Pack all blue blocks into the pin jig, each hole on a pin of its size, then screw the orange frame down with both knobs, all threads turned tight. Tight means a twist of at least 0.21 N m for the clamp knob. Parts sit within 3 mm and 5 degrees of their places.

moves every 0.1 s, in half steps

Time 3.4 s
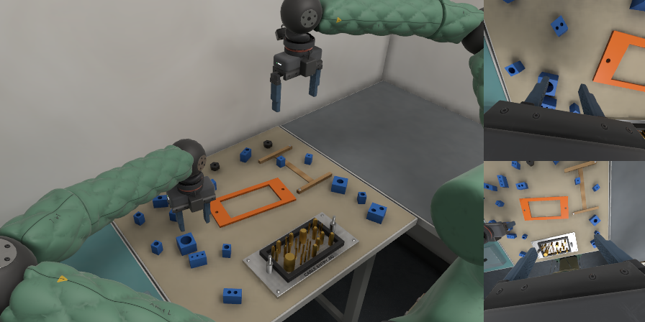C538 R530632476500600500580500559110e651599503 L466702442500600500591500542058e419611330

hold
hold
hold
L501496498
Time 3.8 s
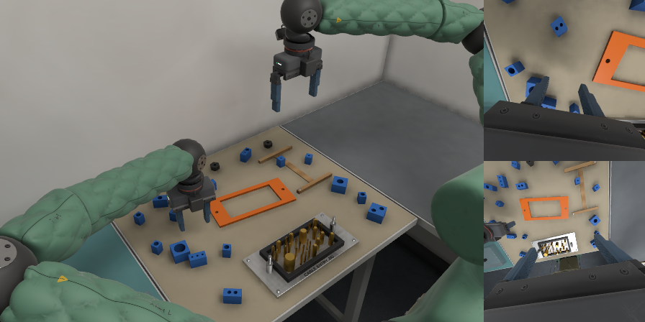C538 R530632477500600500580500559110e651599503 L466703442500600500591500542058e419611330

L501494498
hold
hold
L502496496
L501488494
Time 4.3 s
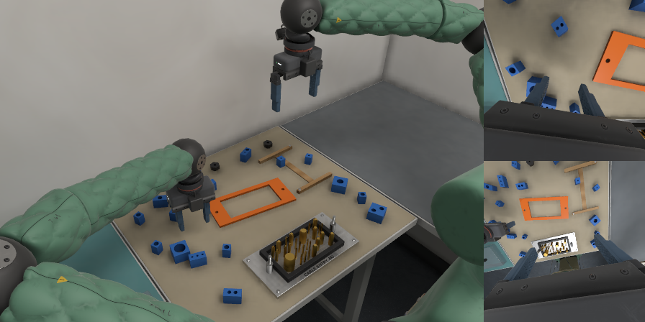C538 R530632477500600500580500559110e651599503 L466702442500600501591500542058e419611329

L497480488
L486478468499502502500
L473482447
L468496438500502500500e489518441
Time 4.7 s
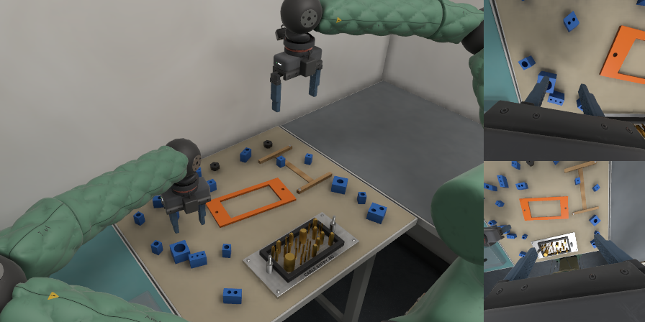C538 R530632477500600500580500559110e651599503 L463699437499600500591501542058e418612321

L471512441498504499500e488522447
L480516461e492518473
L493516482e493514495
L499510493
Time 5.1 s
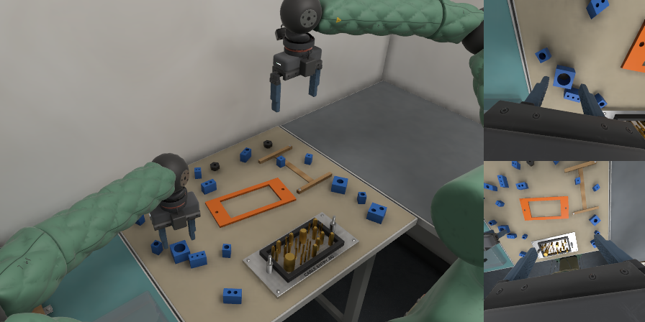C538 R530632476500600500580500559110e651599503 L457701427500600500592500540058e417615311

hold
hold
hold
hold
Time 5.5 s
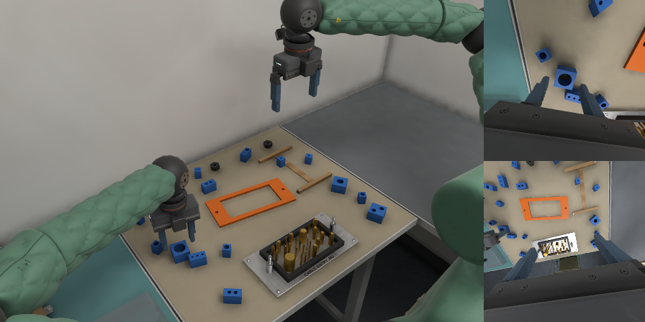C538 R530632476500600500580500559110e651599503 L457703426500600500592500540058e416615311

hold
L504496502
hold
hold
hold
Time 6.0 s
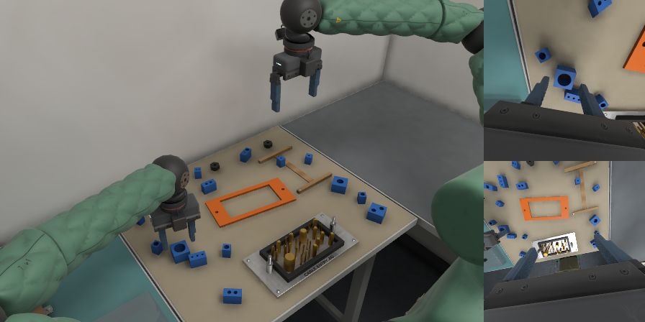C538 R530632477500600500580500559110e651599503 L457702426500600499592500540058e416615311

L503514499
L503528499
L502530501
L502520501
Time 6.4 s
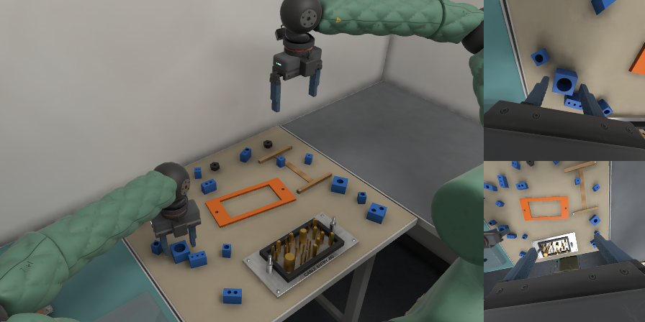C538 R530632477500600500580500559110e651599503 L457708427500600499592500540058e416618313

L503508499
hold
hold
L503496499502500501460
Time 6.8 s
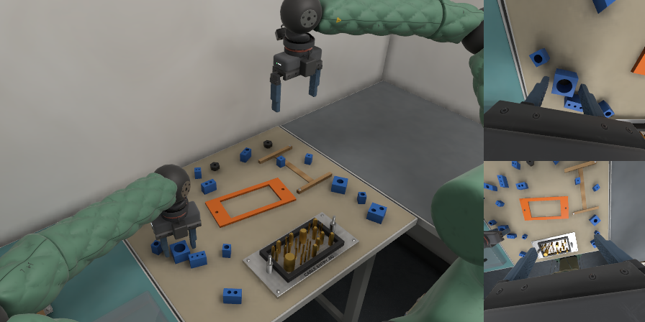C538 R530632476500600500580500559110e651599503 L457709426500600500592500540058e415618313

L502496501500500500460
L502496501500500500460
L503498499500500500490
L503490499500500500490
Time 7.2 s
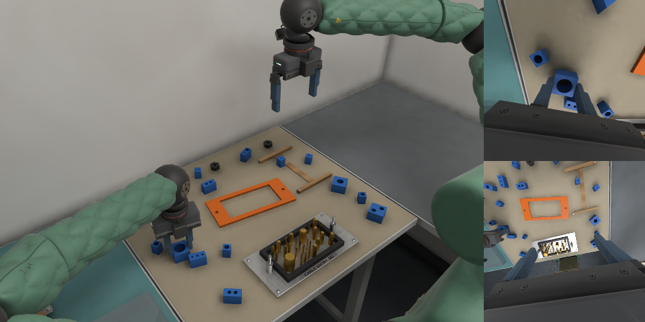C538 R530632477500600500580500559110e651599503 L457709427500600500592500540040e415618313

L503476499500500500490e504490506
L510452498500498500500e509476504
L524424495500496500500
L548408490500494500500
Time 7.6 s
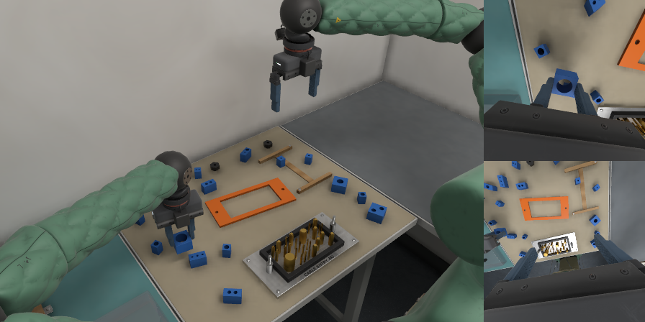C538 R530632476500600500580500559110e651599503 L461697426500600500591500542040e417614311

L576412485500490500500e519456513
L599428482500488500500e523448523
L614450480500488500500e523452536
L623472480500488500500e523456547
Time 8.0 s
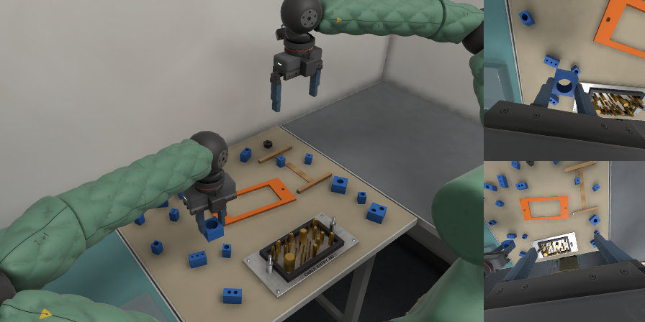C538 R530632477500600500580500559110e651599503 L483684422499600501587500550040e422603313

L626488477498488499500e524458559
L625500478499488497500e528460567
L626512477501490498500e531460575
L621520479501490498500e533464584
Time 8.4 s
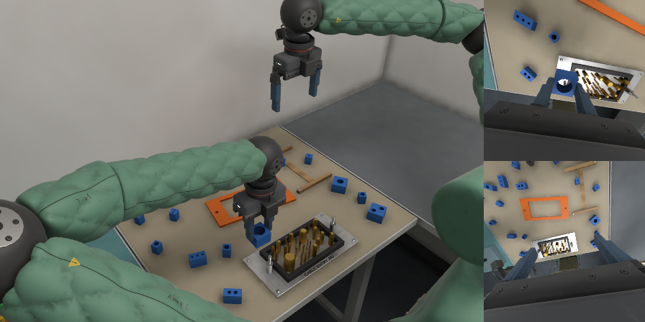C538 R530632477500600500580500559110e651599503 L509685417499600500582501557040e429592326

L607524481501492498500e531472584
L583526484e529482574
L552520490
L527516494
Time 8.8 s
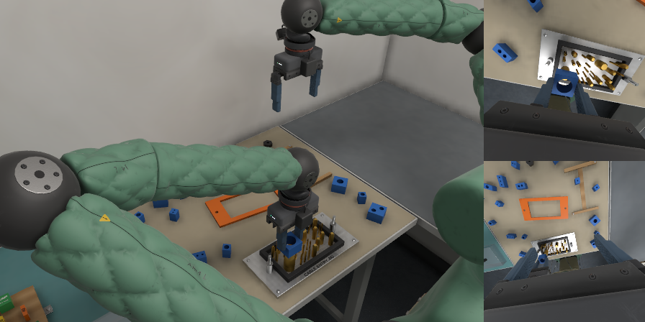C538 R530632477500600500580500559110e651599503 L524689415499600500581500559040e436586340

L509512495
L502510496500498500500
L501506498
L501504498500500500500
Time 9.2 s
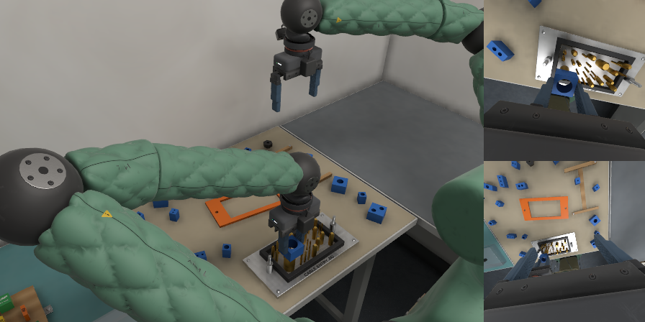C538 R530632477500600500580500559110e651599503 L525692414500600500580500560040e436586342

L501504498
L501502498
L501500498
L501500498
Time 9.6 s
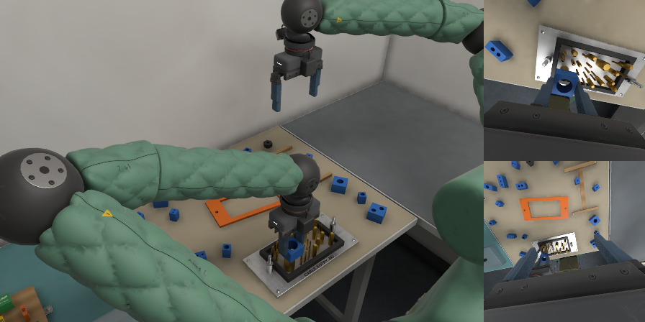C538 R530632477500600500580500559110e651599503 L525693414500600500580500560040e436587343

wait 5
L499498497
hold
hold
hold
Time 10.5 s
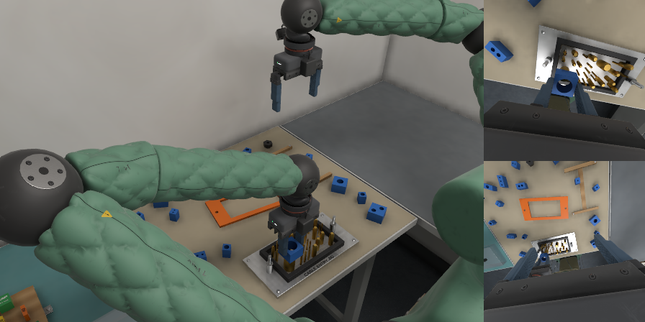C538 R530632477500600500580500559110e651599503 L525693414500600500580500560040e435587343

L499502497
L498508499498502499500
L498512499
L501514498
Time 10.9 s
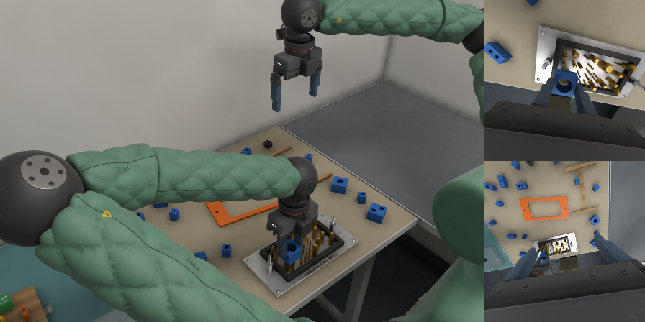C538 R530632477500600500580500559110e651599503 L525696414500600499581500559040e435588344

L501516498
L501520498
L499520497
L499518497e500508515
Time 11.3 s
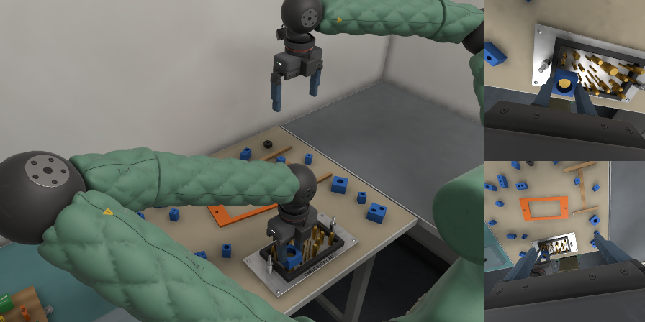C538 R530632477500600500580500559110e651599503 L525700414501600499581500559040e434590346

L499510497e501504512
Le499506508
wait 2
L499498497500500500517
hold
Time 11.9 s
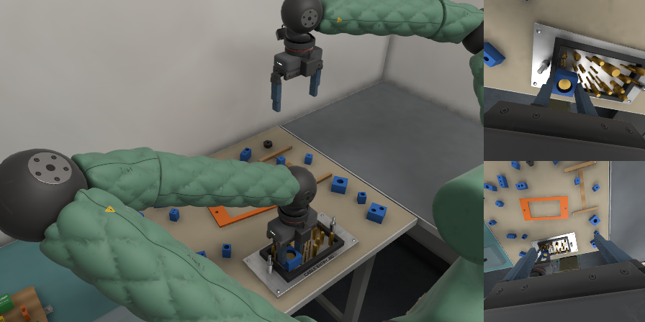C538 R530632477500600500580500559110e651599503 L525701414501600499581500559040e434590347

hold
hold
hold
hold
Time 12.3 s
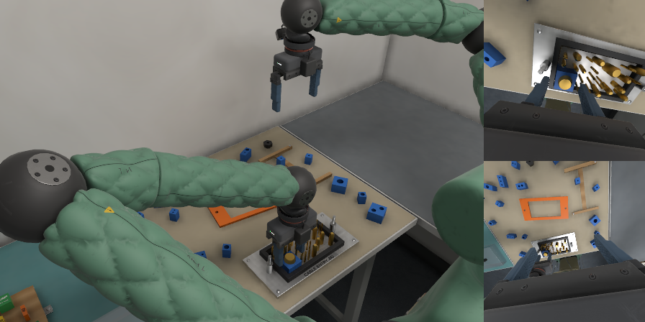C538 R530632477500600500580500559110e651599503 L525702414501600499581500559057e434590347

L499490497
L494478493500502500500
L473468482498514499500
L443464462496534498500
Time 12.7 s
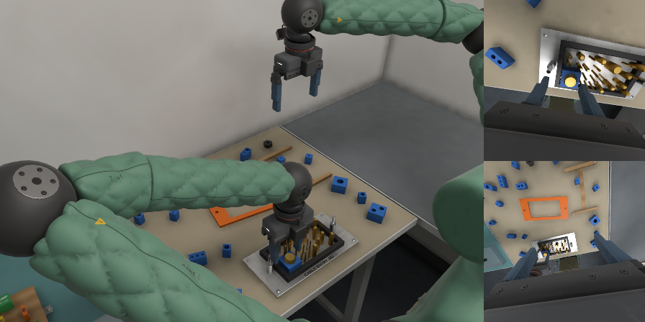C538 R530632477500600500580500559110e651599503 L521697412501600498585500552057e432591341

L415474445493552497500e444558384
L396492435489564495500e444574375
L396512435488564497500e451580389
L406526441489558500500e461576409
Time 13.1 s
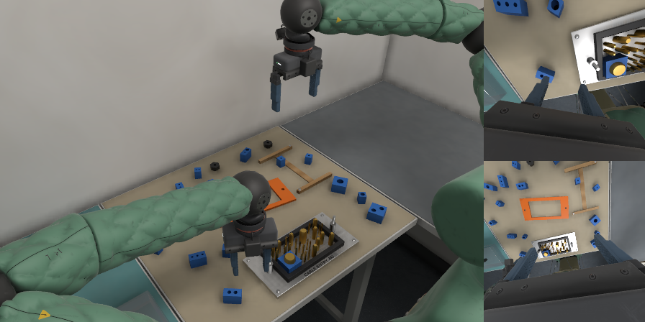C538 R530632476500600500580500559110e651599503 L499697398501600491600499509057e421605314

L430532456493542501500e475560437
L460528476495520502500
L483520488497508503500
hold
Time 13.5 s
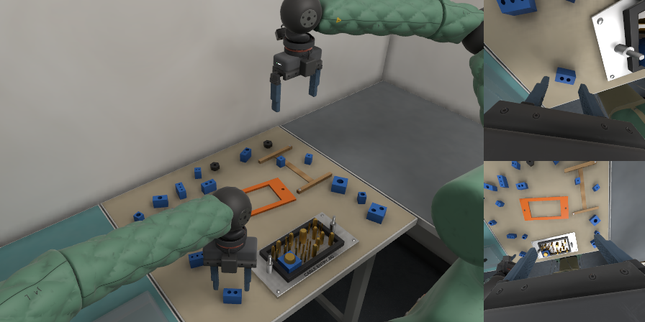C538 R530632477500600500580500559110e651599503 L491703393499599488600500494057e417614304

hold
hold
L501514498
L501530498
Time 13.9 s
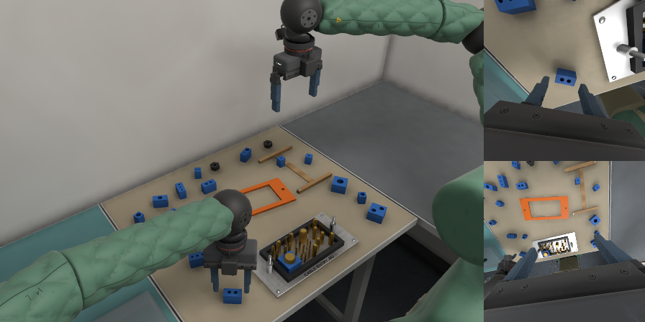C538 R530632476500600500580500559110e651599503 L490704393499599488600500494057e417615304

L502530501
L502520501
L503508499
hold
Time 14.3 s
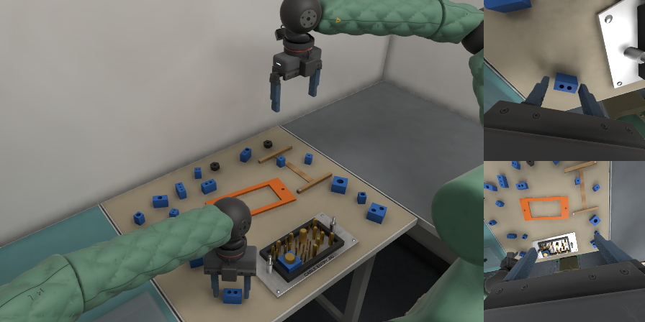C538 R530632477500600500580500559110e651599503 L490709393499599487600500494057e416617306

hold
hold
hold
L503498499500502500500
L503498499500502500460
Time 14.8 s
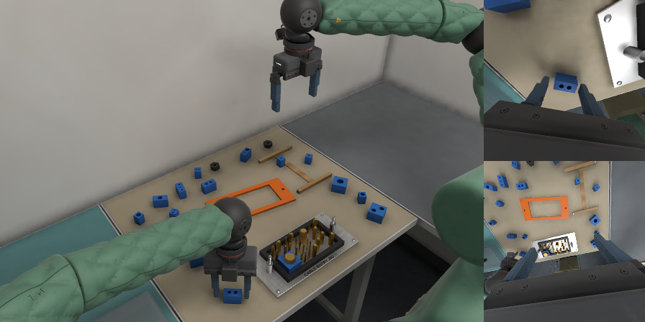C538 R530632477500600500580500559110e651599503 L490709393499599487600500493057e416617306

L503498499500500500460
L502498501500500500460
L502496501502500501460
L503496499502500501490
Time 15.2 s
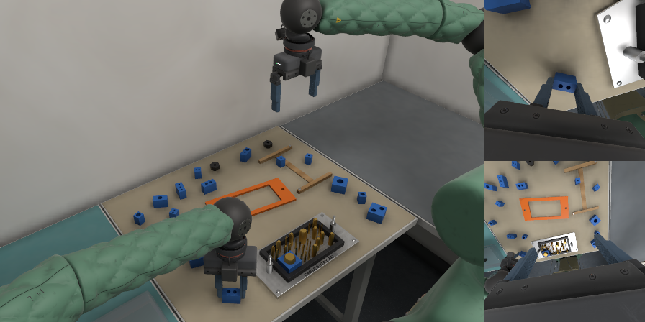C538 R530632477500600500580500559110e651599503 L490709393499599488600500493041e416617306

L503498499500500500490
L503490499500500500490
L504476502e504488502
L514456508500490500500e509472508
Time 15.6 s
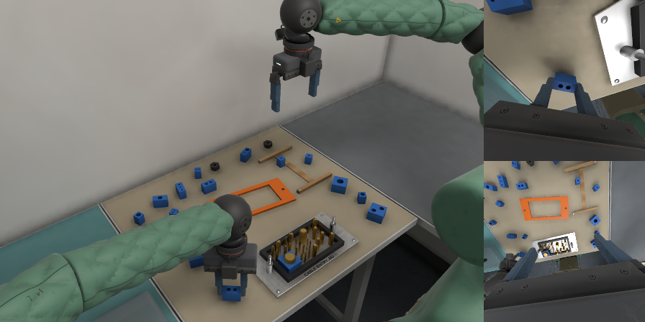C538 R530632476500600500580500559110e651599503 L491706394499599488600500494041e416616305

L528432521500476500500e516458524
L548426541500464500500e522442554
L569436561500454500500e531432588
L587454575498446499500e539432615
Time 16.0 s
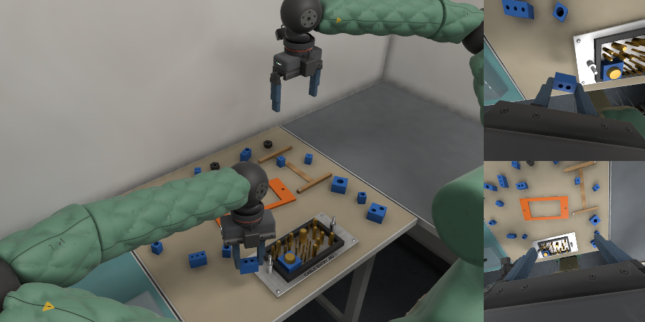C538 R530632476500600500580500559110e651599503 L500693402502599488598500519041e422603316

L594474580500444500500e545440627
L592492580501448498500e548450626
L583506569501458498500e546466614
L562516553503472499500e536484592
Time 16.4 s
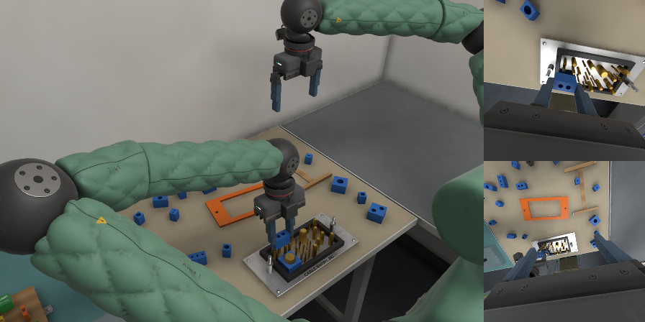C538 R530632477500600500580500559110e651599503 L521691421506599489582501557041e433590342

L537520531503488499500
L517516512
hold
L499500497
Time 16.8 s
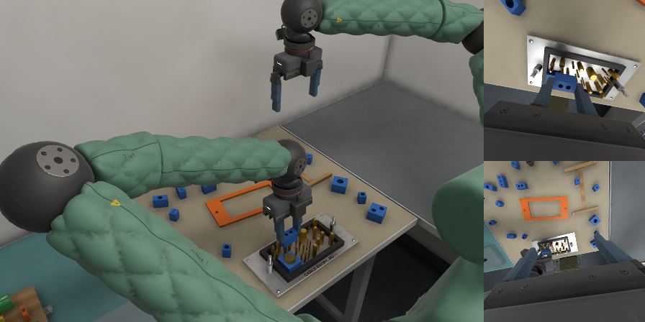C538 R530632477500600500580500559110e651599503 L525694424507599490581500559041e436590350

hold
hold
L501506498500498500500
L502514496
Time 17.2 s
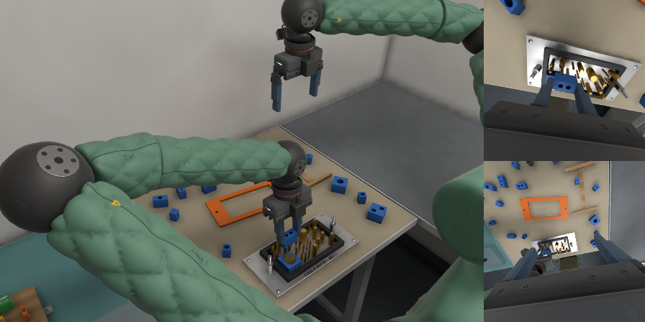C538 R530632477500600500580500559110e651599503 L525695424507599490580500559041e436590351

L502518496
L501518498
L501520498
L501518498
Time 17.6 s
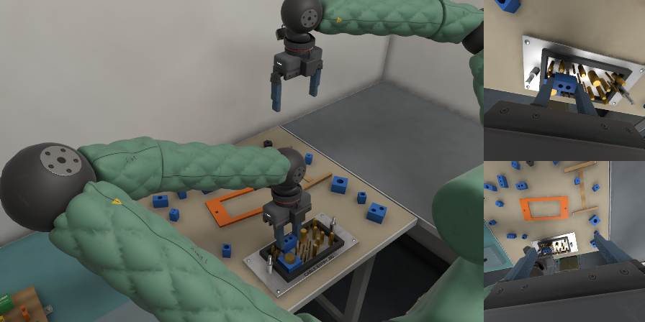C538 R530632477500600500580500559110e651599503 L525700424507599490580500560041e436592353

L501510498
hold
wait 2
L499498497500500500517
hold
